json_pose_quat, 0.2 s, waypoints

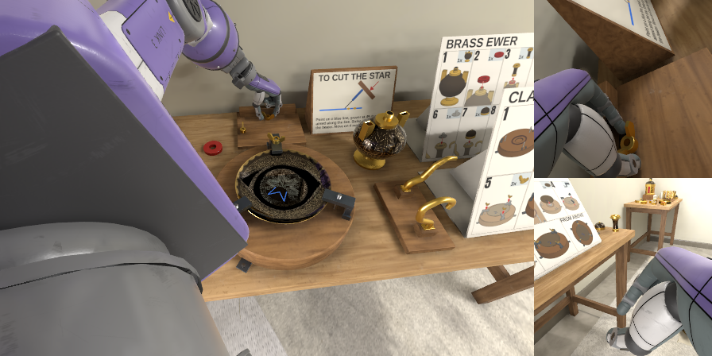R 440 -238 105, 34 50 -79, 93 -31 21, 8, tips 15 30 124, 16 63 126, 6 43 74, -10 40 66. L 499 596 27, 0 0 -100, -97 22 0, 16, tips 15 -25 124, 15 -68 125, 6 -44 74, -10 -40 66. Base. Head 56 50. Camera 137 64 483, 36 53 -77, 83 -56 0
{"right": {"position": [0.440, -0.238, 0.105], "rotation": [0.099, -0.749, -0.579, -0.306], "gripper": 0.008, "thumb": [0.015, 0.030, 0.124], "index": [0.016, 0.063, 0.126], "middle": [0.006, 0.043, 0.074], "ring": [-0.010, 0.040, 0.066]}, "left": {"position": [0.499, 0.596, 0.027], "rotation": [0.003, 0.623, -0.782, 0.000], "gripper": 0.016, "thumb": [0.015, -0.025, 0.124], "index": [0.015, -0.068, 0.125], "middle": [0.006, -0.044, 0.074], "ring": [-0.010, -0.040, 0.066]}, "base": [0.000, 0.000, 0.000], "head": [0.977, 0.872]}

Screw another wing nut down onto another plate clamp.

{"right": {"position": [0.441, -0.238, 0.104], "rotation": [0.097, -0.745, -0.583, -0.308], "gripper": 0.010, "ring": [-0.010, 0.040, 0.065]}, "left": {"position": [0.500, 0.596, 0.027], "rotation": [0.002, 0.623, -0.782, 0.000], "gripper": 0.013, "thumb": [0.015, -0.028, 0.124], "index": [0.015, -0.067, 0.125]}}
